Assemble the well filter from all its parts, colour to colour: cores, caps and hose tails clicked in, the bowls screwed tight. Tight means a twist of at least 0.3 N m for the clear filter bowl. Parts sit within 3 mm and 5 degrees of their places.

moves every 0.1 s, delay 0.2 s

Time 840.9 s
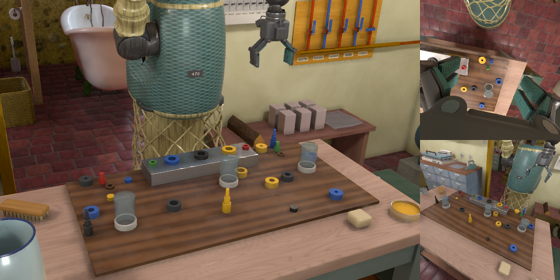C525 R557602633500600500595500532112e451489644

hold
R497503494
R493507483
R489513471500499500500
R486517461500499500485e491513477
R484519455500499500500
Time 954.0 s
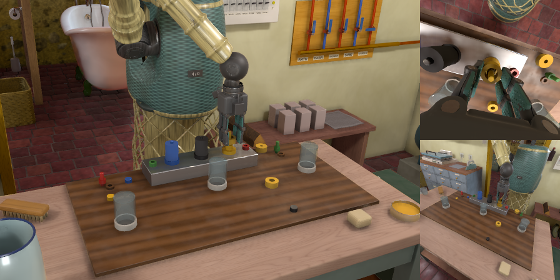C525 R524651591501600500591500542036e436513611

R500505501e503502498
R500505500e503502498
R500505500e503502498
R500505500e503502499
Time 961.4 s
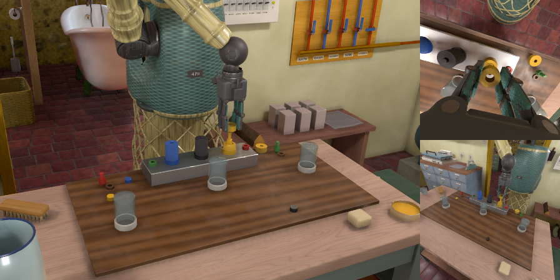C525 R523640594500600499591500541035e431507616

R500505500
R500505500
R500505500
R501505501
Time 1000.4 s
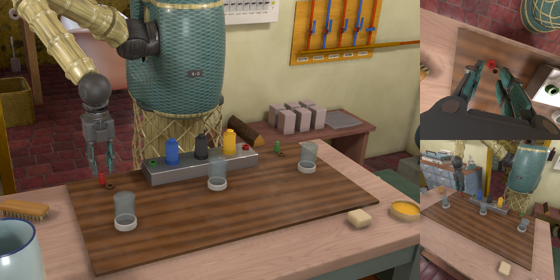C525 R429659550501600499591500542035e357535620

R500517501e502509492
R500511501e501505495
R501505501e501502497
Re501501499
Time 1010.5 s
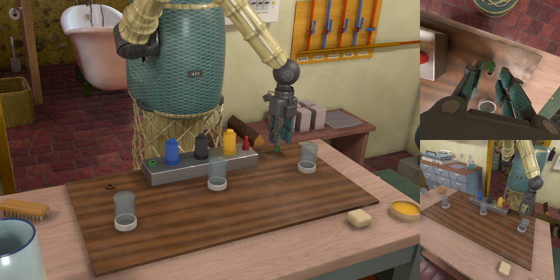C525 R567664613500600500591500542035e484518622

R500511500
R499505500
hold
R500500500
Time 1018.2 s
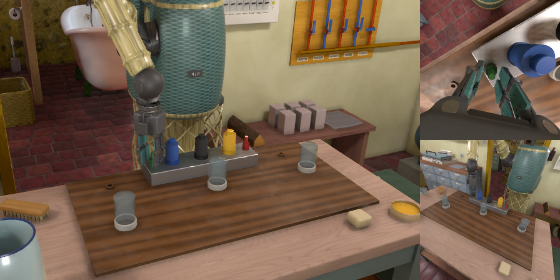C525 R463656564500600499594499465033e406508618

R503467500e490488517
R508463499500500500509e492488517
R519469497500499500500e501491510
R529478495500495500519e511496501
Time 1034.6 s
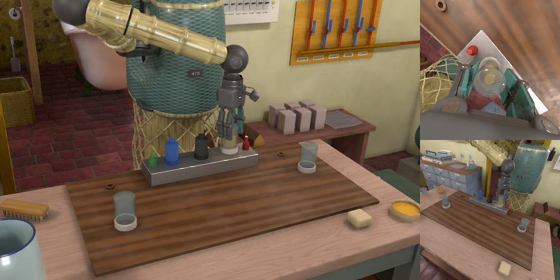C525 R523645593501600499444500417052e408551588

R500500501500538500500
R501501501500546500500e505489504
R501501501500550500500
R501501501500551499500e507483507
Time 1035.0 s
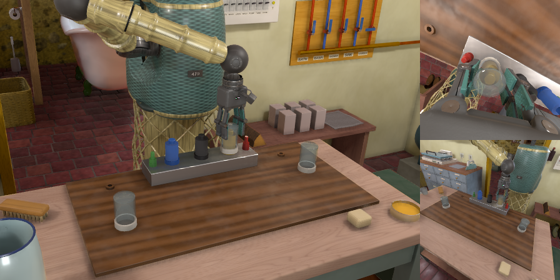C525 R523645593500600499409500459052e410546589

R501501501500551499500
R502501501500551499500e508483508
R502501501500551499500
R502501501500551499500e509482509
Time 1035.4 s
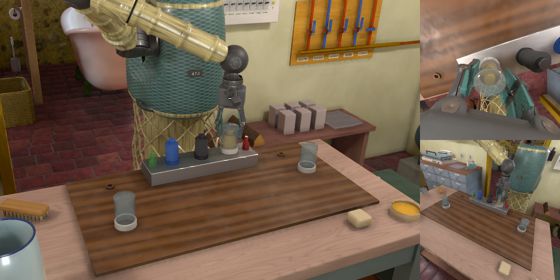C525 R523645593500600499410500545052e413538593

R502501501499550499500
R503501501499550499500e511480511
R503500500499551499500
R503500500499551499500e515477514
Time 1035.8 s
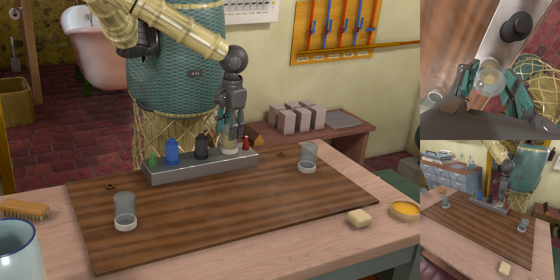C525 R523646593499600500458500591052e418530598

R503500500499550499500
R503500500499550499500e519475517
R503500499499551499500
R503500499499551499500e523475520
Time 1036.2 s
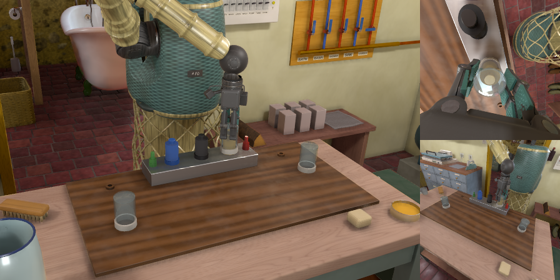C525 R523646593500600500543500590052e424520604

R503500499499551499500
R503500499499551499500e528475524
R503500498499550499500e528477524
R503500498499550499500e530478526
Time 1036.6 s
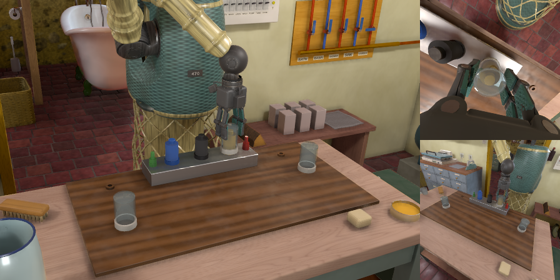C525 R523646593500600500590500543052e435509614

R503500498499551500500e532479527
R502500498499549500500
R502500498499537500500
R502500498498525500511e519491516
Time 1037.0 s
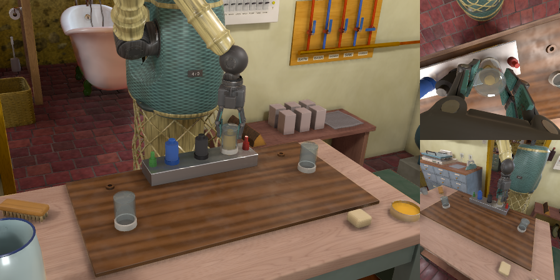C525 R523646593500600500592500462052e447501625

R501500498498513500500
hold
hold
R501499501500498500500
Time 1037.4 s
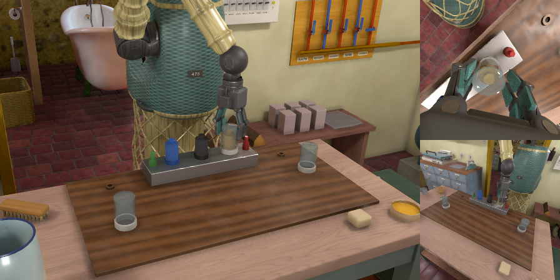C525 R523646593501600499585499447063e451499629

R500500500500487500500
R500501500500474500500
R500500500500462500500
R500500500500454501500e471516476
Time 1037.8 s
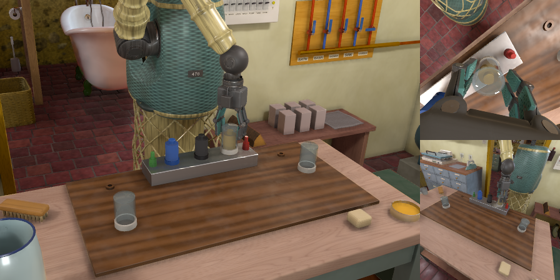C525 R523646593501600499594499465063e448500626

R500500501500451501500
R500500500500450500500e469522474
R500500500500450500500
R500501500500450500500e473525476
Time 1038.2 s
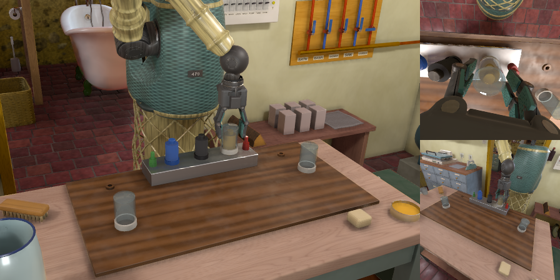C525 R523646593500600499593500538063e436508615

R500500500500450500500
R500500500500449500500e477525480
R500500501499449500500e480525482
R500501501499450500500
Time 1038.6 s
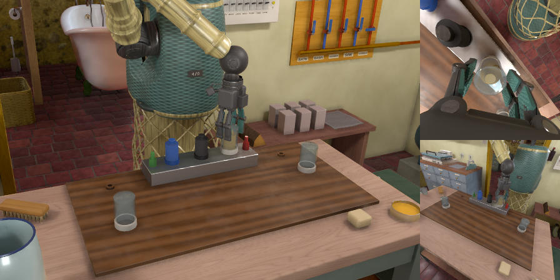C525 R523646593501600499530501595063e425519605

R501500500500450501500e484524484
R501500500500450501500
R500501500500450500500e486522487
R500500501500449500500
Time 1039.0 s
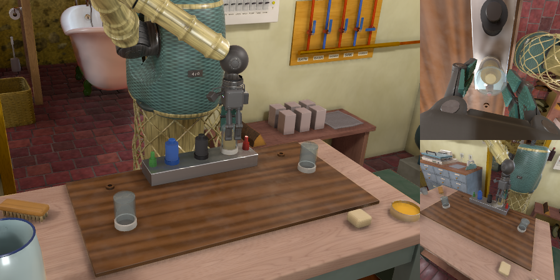C525 R523646593500600499464501593063e418529598

R500500501500449500500e489522489
R500500500500450501500
R500500500500450501500e491520491
R501500500500450500500
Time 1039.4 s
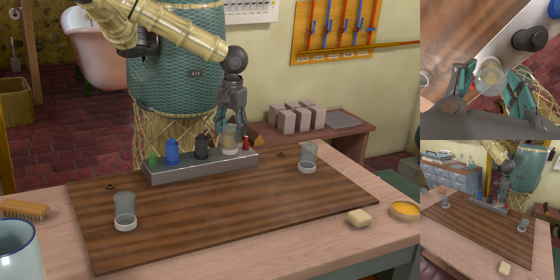C525 R523646593500600499405500532063e413538593

R500501500500449500500e492518492
R500500500500449500500
R501500501500450500500e494517493
R501500501499452500500
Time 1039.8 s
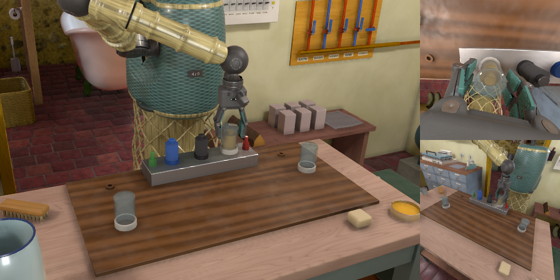C525 R523646593500600499410500456063e410546589

R500501500500462500500e496512496
R500500500500475500500
R500500500500488500500
hold
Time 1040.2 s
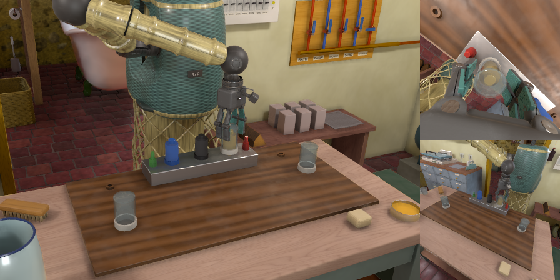C525 R523646593501600499443500418063e408552587

hold
R500500501500500500482
hold
hold
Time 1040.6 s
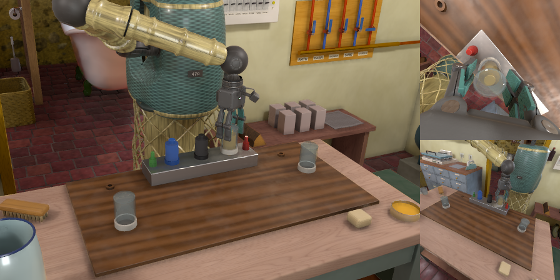C525 R523646593501600499444500417055e408552587

hold
hold
hold
R501500500500513500490e502499500
R501501500500527500500
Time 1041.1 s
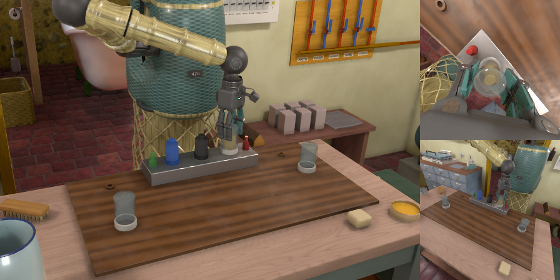C525 R523646593501600499444500417052e408552587

R501502500500539500500e505491503
R501502500500547500500
R501503500500551500500e507484506
R501503500500552499500
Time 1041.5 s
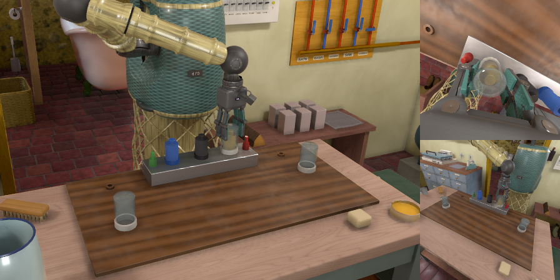C525 R523646593500600499405500469052e410547589

R501503500500552499500e507485506
R501503501500552499500
R502503500500552499500e508483508
R502503500500552499500
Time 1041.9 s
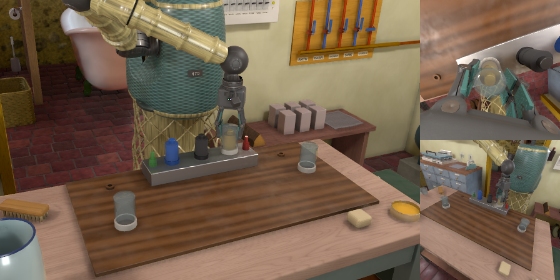C525 R523646593500600499407500537052e413539592

R502503500500552499500e510482509
R502503500499553499500
R502503500499548499500e511481511
R503502500499539499500
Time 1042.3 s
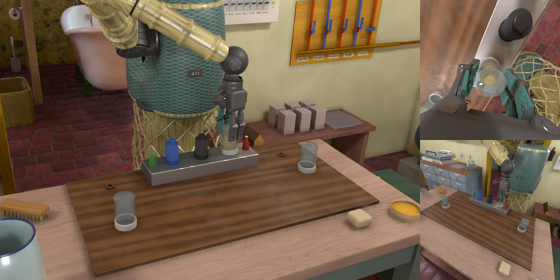C525 R523646593499600500462500593052e418530597

R503502500499534499500
R503502500499532499500e511486509
R503502499499532499500
R503502499499532499500e512485510
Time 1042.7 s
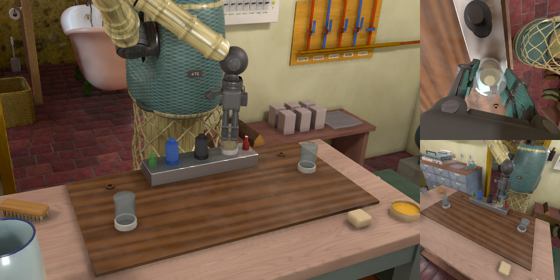C525 R523646593500600500523500597052e422524602

R503502499499532499500
R503502499499532499500e514484511
R503502499499531499500
R503502499499531499500e516484513
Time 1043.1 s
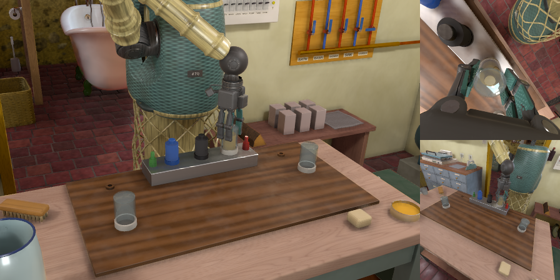C525 R523647593500600500561500579052e427518606

R503502499499532499500
R503502499499532499500e518485514
R503502499499532499500
R502502499499532499500e520486516
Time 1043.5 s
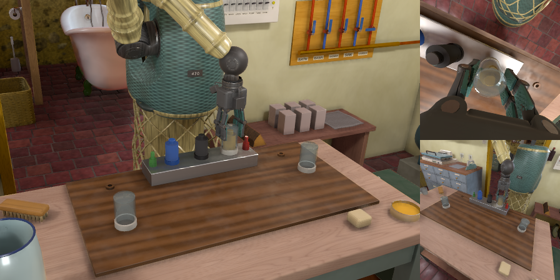C525 R523647593500600500591500541052e433511612

R502502499499531500500
R502502498499532500500e521487516
R502502498499532500500
R502502498499531500500
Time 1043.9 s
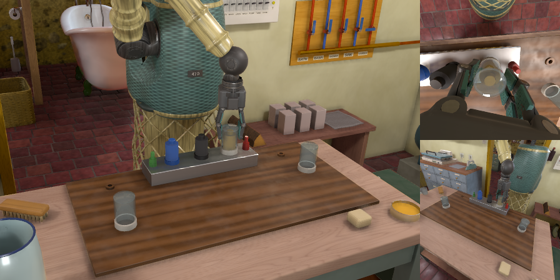C525 R523647593500600500599500487052e441505619

R502502499499532500500e523488518
R502502499499532500500
R502502499499532500500
R502502499499532500500e524491518
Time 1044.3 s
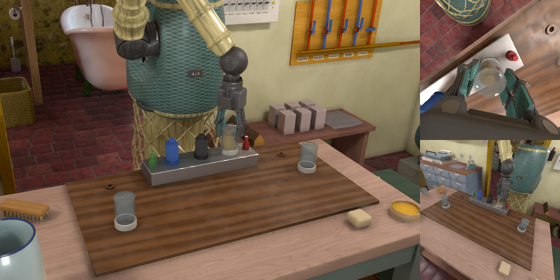C525 R523647593500600500585500447052e450500627

R502501499499532500500
R501501499499531500500
R501501499499531500500e524494517
R501501499499532500500
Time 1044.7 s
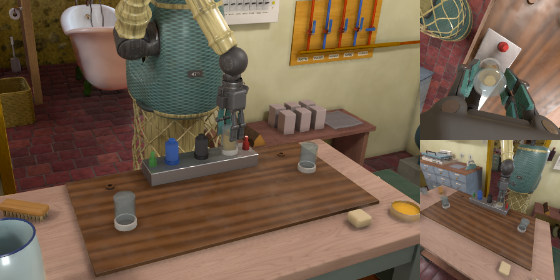C525 R523647593501600500551500414052e458497635

R501501499499528500500
R502501499499522500500
R501501499499514500500e511499507
hold
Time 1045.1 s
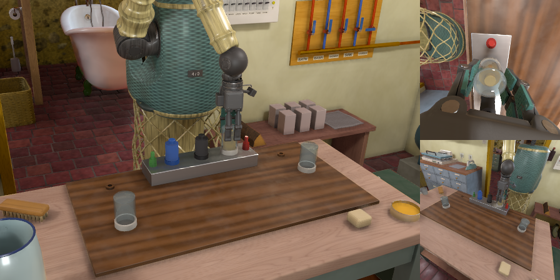C525 R523647593501600500509500400052e466495641

hold
R500500500500500500500
hold
hold
hold
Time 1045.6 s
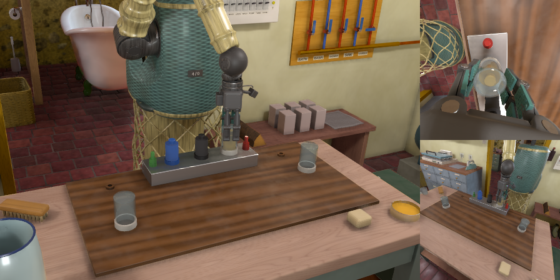C525 R523647593501600500506500400052e467494642

hold
R500500500500500500511
hold
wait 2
R501500500499494500500
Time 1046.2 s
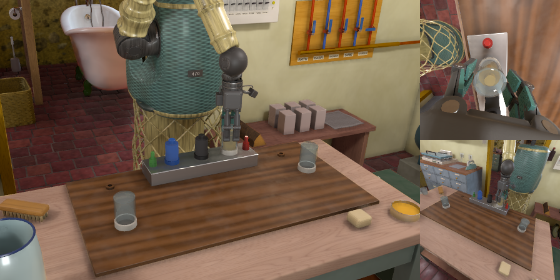C525 R523647593501600500506500400063e467494642

R501501500499482500500
R501501500500469501500
R500501500500458501500e472507477
R500500500500452500500
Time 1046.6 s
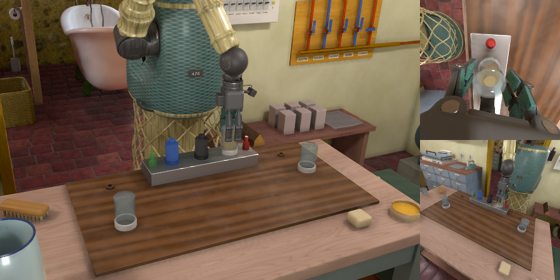C525 R523647593500600499540499408063e463495638

R500500500500450500500
R500500500500449500500e466514473
R501500500500449500500e465518471
R500500500500449500500e467519472
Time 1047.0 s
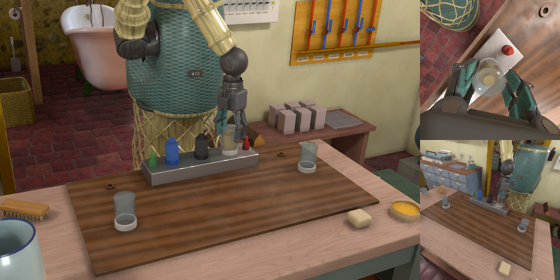C525 R524647593501600499593499463063e449500626

R499500500499449501500e469521474
R500501500499450501500
R501501501500450500500
R500500500500449500500e472525477
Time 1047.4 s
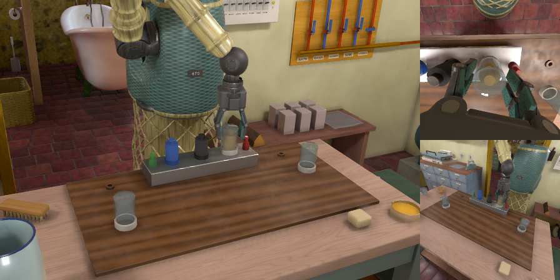C525 R523647593500600499592500540063e436509614

R499500500500449501500
R500500500500449501500e478526480
R501500501500449500500
R500500501500456500500e483521485
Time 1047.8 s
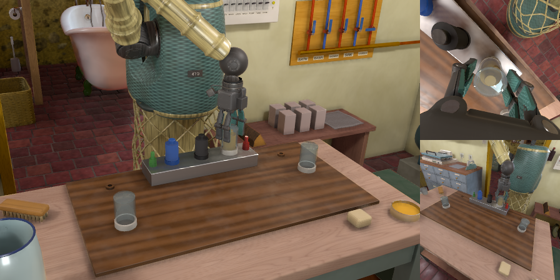C525 R523647593500600499545501589063e425520604

R500500500500468500500
R501501500500480500500
hold
hold
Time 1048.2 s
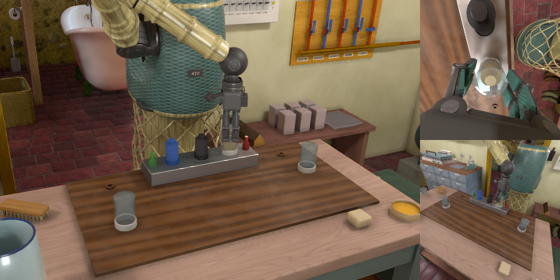C525 R523648593501600499494501600063e420527599

R500499501500500500482
hold
R500500500
hold
